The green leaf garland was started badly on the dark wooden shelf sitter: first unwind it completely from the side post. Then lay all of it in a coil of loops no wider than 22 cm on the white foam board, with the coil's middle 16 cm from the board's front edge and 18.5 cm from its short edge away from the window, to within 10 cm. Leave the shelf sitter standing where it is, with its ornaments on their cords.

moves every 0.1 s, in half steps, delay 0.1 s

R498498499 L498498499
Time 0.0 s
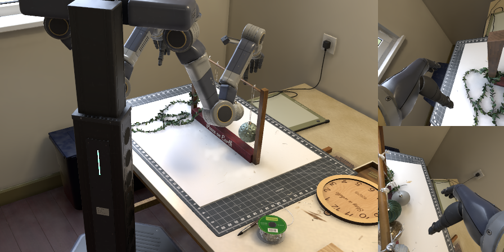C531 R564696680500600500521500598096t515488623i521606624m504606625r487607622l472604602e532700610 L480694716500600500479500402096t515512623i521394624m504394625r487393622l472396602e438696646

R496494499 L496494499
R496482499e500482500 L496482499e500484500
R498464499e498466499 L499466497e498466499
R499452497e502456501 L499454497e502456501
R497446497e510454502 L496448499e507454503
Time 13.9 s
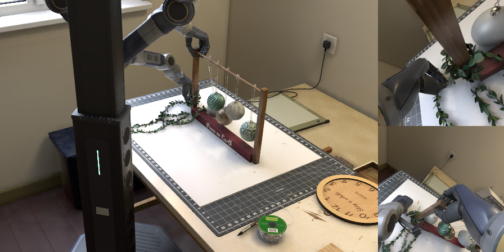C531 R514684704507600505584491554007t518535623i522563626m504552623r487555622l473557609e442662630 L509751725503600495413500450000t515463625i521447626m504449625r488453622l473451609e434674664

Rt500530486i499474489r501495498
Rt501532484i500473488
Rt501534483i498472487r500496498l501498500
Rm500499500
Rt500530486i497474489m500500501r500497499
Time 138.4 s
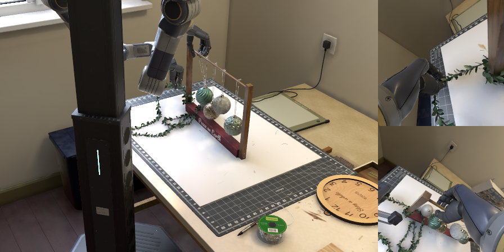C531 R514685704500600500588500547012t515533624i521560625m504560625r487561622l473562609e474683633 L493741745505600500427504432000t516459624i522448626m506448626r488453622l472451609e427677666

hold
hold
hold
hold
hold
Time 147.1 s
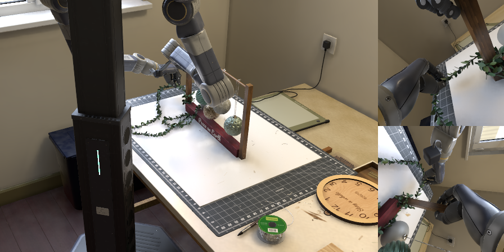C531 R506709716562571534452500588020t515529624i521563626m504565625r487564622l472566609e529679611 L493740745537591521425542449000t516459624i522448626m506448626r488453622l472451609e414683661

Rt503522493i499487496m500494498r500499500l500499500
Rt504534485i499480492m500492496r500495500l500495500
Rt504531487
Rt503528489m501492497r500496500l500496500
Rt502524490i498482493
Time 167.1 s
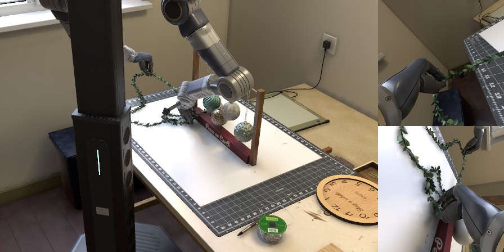C531 R508750684538590520453500588013t515533625i521561626m504561626r487561622l472563610e542666596 L459740777523595521435531431000t516459624i522448626m506448626r488453622l472451609e413678678

Rt500506500i500494500m500494500r500494499l500494500
Rt500507499i500493499m500494499r500494499l500494500
Rt500510499i500492499m500493499r500494500l500494500
Rt500506498i500491498m500492498r500495500l500494500
Ri499496499m501492499r500496500l500495499
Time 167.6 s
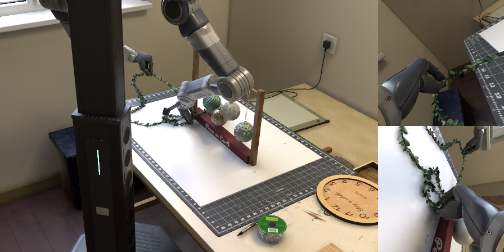C531 R508750684538590520453500588004t515536626i522556627m503554627r487551621l472554610e542666596 L459740777523595521435531431000t516459624i522448626m506448626r488453622l472451609e413678678

R499500497t500512497i499493498m501496498
Rt500518495i499492497m501496497
hold
hold
hold
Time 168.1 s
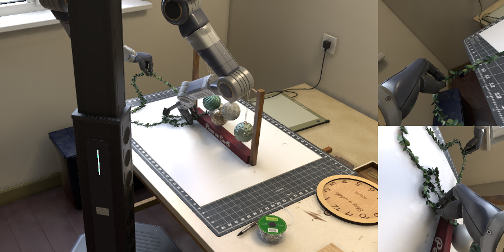C531 R508750684538590520453500588002t515536626i522554627m504553627r487547621l472549609e542666596 L459740777523595521435531431000t516459624i522448626m506448626r488453622l472451609e413678678

hold
hold
hold
hold
hold
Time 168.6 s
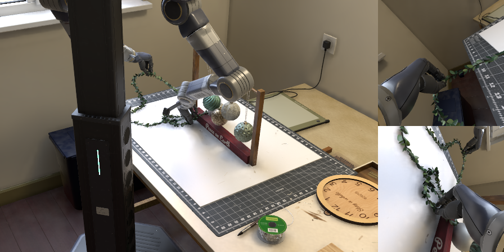C531 R508750684538590520453500588002t516536626i522555627m504553627r487547621l472549609e542666596 L459740777523595521435531431000t516459624i522448626m506448626r488453622l472451609e413678678

hold
R497496497
R486484492
R475472486
R458476475
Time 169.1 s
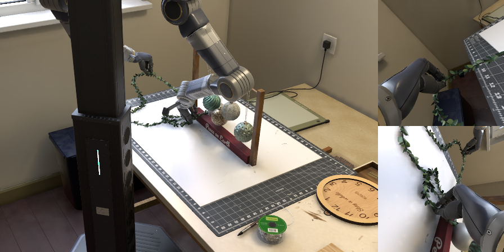C531 R507749684538590520453500588002t516536626i522555627m504553627r487547621l472549609e542665595 L459740777523595521435531431000t516459624i522448626m506448626r488453622l472451609e413678678

R445486465
R437490464t500517495i499490497e481510493
R436494466e483512500
R434498472t501519494i499489496e478520506
R433502478t501521493i498489496m501494497e476526512
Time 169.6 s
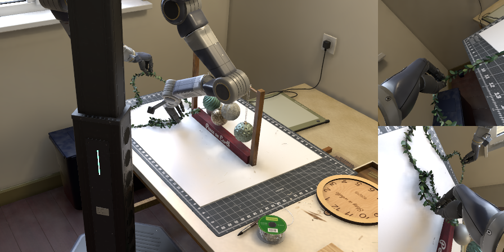C531 R493745676538590520453500588002t516536626i522554627m504553627r487547621l472549609e538667593 L459740777523595521435531431000t516459624i522448626m506448626r488453622l472451609e413677679

R434506493t501522493i498488496e470530522
R438510505m500493497e463534528
R444512512t501523492i499487495e465532529
R454512514
R474506507499500502500t501524492i499487495
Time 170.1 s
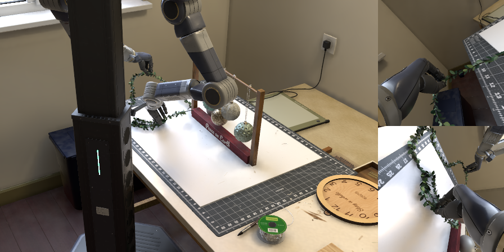C531 R476747675538590520453500588002t515537626i521554627m503552626r487547621l472549609e530675598 L459740777523595521435531431000t516459624i522448626m506448626r488453622l472451609e413678679

hold
R501500498
Rt501524491
Ri498485494m501492496
Rt501525491
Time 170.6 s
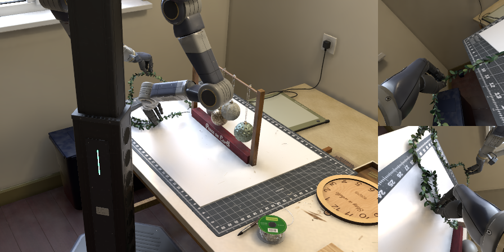C531 R472748676537591520453500588001t516538626i521555627m503553627r487547621l472549609e528677600 L459740777523595521435531431000t516459624i522448626m506448626r488453622l472451609e413678678

hold
Rt502524491
hold
hold
hold
hold
